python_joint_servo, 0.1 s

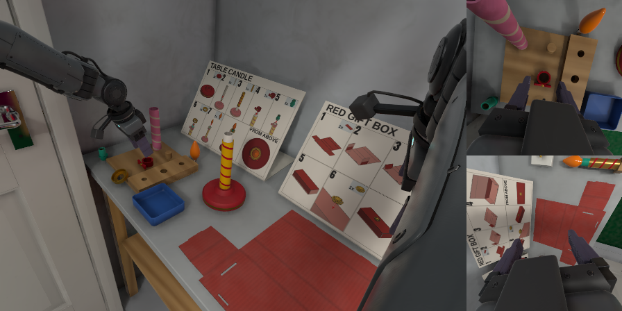R joints -12 4 -5 110 -13 -78 91, 426 -199 297, 33 4 -94, -89 -32 -33, 94. L joints -6 9 31 61 -26 -39 -9, 356 466 81, 34 1 -94, 0 -100 -1, 54. Torso joints 772. Base. Camera 33 -230 540, 61 58 -54, 72 -69 7
right.servo_j([-0.208, 0.064, -0.096, 1.919, -0.224, -1.359, 1.583])
right.gripper.move(0.094)
left.servo_j([-0.099, 0.157, 0.534, 1.059, -0.448, -0.679, -0.150])
left.gripper.move(0.054)
torso.move(0.772)
base.move(0.000, 0.000, 0.000)

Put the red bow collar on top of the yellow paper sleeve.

right.servo_j([-0.207, 0.063, -0.096, 1.918, -0.224, -1.359, 1.582])
left.servo_j([-0.079, 0.164, 0.524, 1.015, -0.433, -0.657, -0.162])
